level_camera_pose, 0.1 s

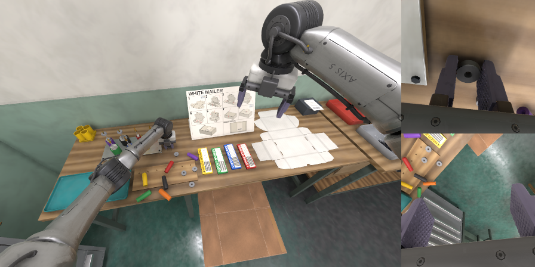R 161 250 313, 0 100 0, 91 0 -42, 94. L -191 721 517, 0 100 0, 99 0 17, 27. Camera 741, 0 76 65, 100 0 0
R540562328500600500591500458094 L452680379500600500599500517027

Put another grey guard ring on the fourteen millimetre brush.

L451672380500600500599500517017
